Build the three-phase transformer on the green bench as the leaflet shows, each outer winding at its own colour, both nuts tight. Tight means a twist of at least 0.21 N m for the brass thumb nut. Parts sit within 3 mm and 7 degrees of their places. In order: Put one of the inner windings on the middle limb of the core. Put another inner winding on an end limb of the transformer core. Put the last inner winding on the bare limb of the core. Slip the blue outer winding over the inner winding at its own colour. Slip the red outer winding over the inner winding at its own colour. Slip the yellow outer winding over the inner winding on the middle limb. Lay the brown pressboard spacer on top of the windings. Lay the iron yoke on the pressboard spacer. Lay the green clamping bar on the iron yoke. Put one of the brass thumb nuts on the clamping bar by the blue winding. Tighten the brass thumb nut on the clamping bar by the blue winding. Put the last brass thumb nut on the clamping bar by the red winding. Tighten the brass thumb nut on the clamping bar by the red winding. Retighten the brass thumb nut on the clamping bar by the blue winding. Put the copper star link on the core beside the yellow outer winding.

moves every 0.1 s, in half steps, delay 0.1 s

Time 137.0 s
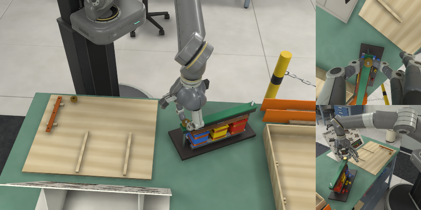C549 R526709416500600500456500590023t500476675i530596676m500522677r470601674e513621512

Rt500496500m500503500
Rt500493500i500513493m500506500r500511493
R498500499t500495500i500517491r500517489
R498498499500498500500i500516490r500518487
R500498500500472500500i500515489
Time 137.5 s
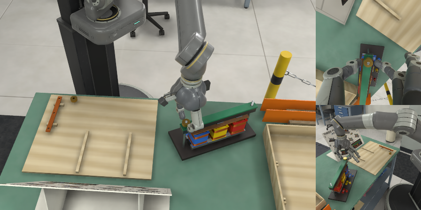C549 R526709416500600500458500591036t500469676i530609669m500528678r470613666e514622513

R500500500500440500500i500513490r500505496
R498500499500416500500t500499500i500510492r500507493
R498500499500402500500i500505496r500509492
R500500500500398500500r500505496
R501500503500396500500i500501499r500503497
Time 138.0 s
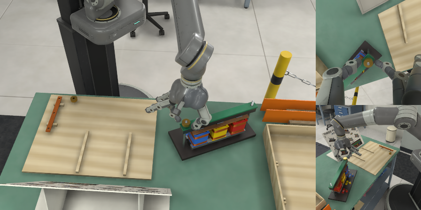C549 R526709416500600500409500542038t500468676i530624657m500529678r470621661e509617511

R499498502500396500500r500504497
R500498500500396500500
R500500500501396498500
R500500500501396498500
R498498499500396500500
